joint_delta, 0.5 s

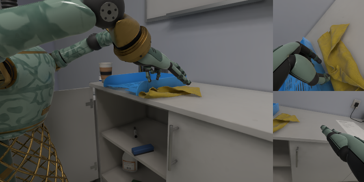R joints 112 61 85 74 123 65 -170, 476 -229 432, -8 54 -84, 98 20 3, 24, tips 47 87 63, 23 120 81, 4 127 88. L joints 116 6 73 62 -104 -90 88, 528 90 404, 8 7 -99, -80 -59 -11, 18, tips 13 -18 105, 13 -61 105, 5 -36 62. Torso joints 423. Camera 431 -611 508, 4 98 -22, 100 -4 -1

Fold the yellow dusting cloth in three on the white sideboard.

R499502500502500499499501t500500500i500500500m500503496 L443521534444491588377490t500494499i500507500m500500501 T501
